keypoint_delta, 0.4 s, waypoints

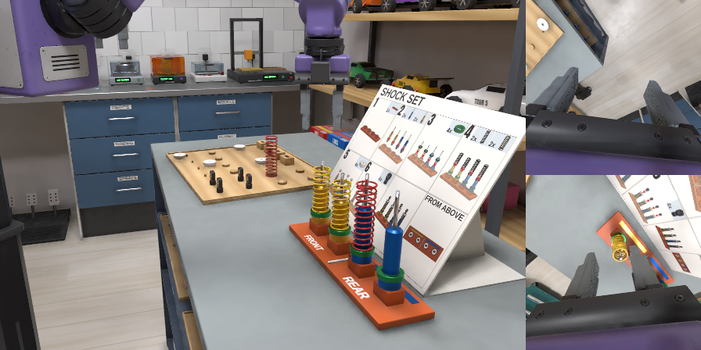R 108 180 861, 1 100 0, 97 -1 -23, 45. L -464 67 1484, 0 100 0, -88 0 48, 94. Base. Camera 1220, 0 31 95, 100 0 0

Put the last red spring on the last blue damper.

R461520653497499475499500529 L500500500 B500500500
